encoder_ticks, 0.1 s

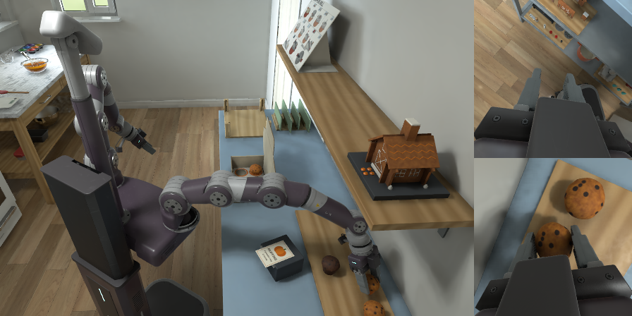R joints 70 70 1 45 -26 45 57, 224 -825 67, -16 -45 -88, -93 36 -1, 56. L joints 32 3 22 137 -84 -29 31, 365 251 138, 52 -24 -82, -43 -90 -1, 38. Torso joints 715. Base. Camera -525 -769 997, 70 42 -58, 52 -86 0
2839,2845,2060,2554,1750,2557,2698,56,2416,2079,2300,3610,1087,1715,2401,38,715,0,0,2048

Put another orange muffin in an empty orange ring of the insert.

2837,2770,2067,2606,1758,2572,2687,53,2416,2079,2300,3609,1087,1715,2401,38,715,0,0,2048
